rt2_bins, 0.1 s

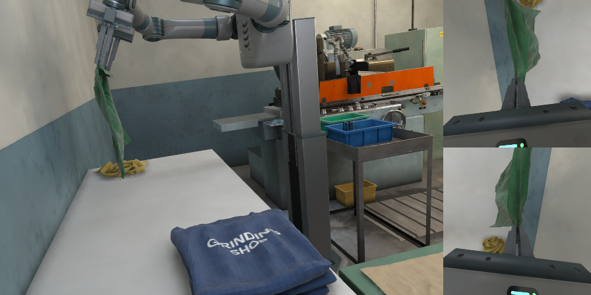R 718 107 1327, 41 10 -90, 91 -2 41, 6. L 718 347 1340, 41 -10 -90, -91 -2 -41, 4. Base. Camera 612 1535 1287, -20 -95 -23, -97 23 -11

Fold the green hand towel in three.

0 131 128 117 128 127 127 246 131 129 123 129 126 127 250 128 128 128
